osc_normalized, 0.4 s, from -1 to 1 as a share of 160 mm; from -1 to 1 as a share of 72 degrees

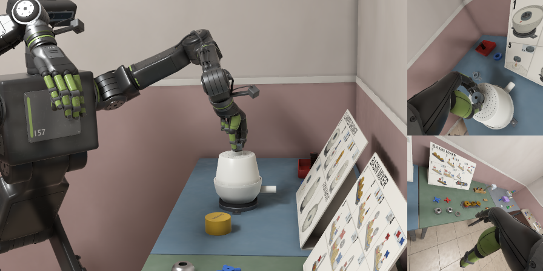R 519 -159 375, 0 0 -100, 100 0 0, 96, tips 15 -12 123, 21 106 124, 4 106 125, -13 107 122, -28 104 102. L 436 396 185, -1 0 -100, 45 -89 -1, 21, tips 16 -30 124, 24 -66 125, 6 -66 125, -10 -43 56, -22 -42 51. Base. Camera 1690 -722 586, -76 61 -22, 63 78 -4

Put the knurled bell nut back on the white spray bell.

[-0.003, 0.002, 0.001, 0.000, 0.000, 0.000, -1.00, 0.000, 0.000, 0.000, 0.000, 0.000, 0.000, 0.000, 0.000, 0.000, 0.000, 0.000, 0.000, 0.000, 0.000, 0.000, -0.004, 0.002, -0.001, -0.006, 0.003, -0.671, 0.87, -0.006, 0.056, 0.038, 0.002, -0.022, 0.007, 0.002, -0.023, 0.019, 0.000, 0.000, 0.000, 0.000, 0.000, 0.000, 0.000, 0.000, 0.000]
